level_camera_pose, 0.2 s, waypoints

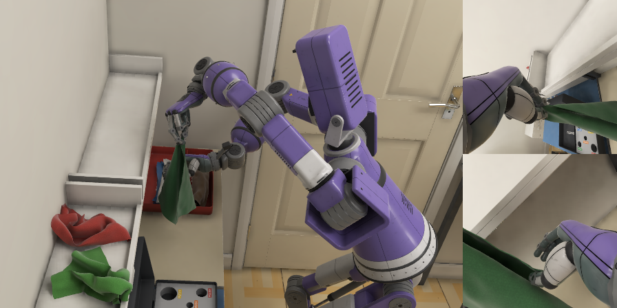R -84 1088 1328, -55 24 -80, -83 0 56, 29, tips 15 25 124, 23 68 125, 6 69 125, -10 41 66. L -60 903 1276, 15 80 -58, 83 21 51, 0, tips 15 -41 125, 25 -49 125, 6 -48 125, -10 -43 56. Base. Camera 1305, 6 59 80, 100 -9 0
R479772582445524420417500556029t500500500i500500500m500500500r500500500 L485726569515580442583521551000t500500500i500500500m500500500r500500500 B500500500

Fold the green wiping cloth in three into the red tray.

R479773582446525419417500555028t500501500 Lt501480492i496510496m499508496r500501501
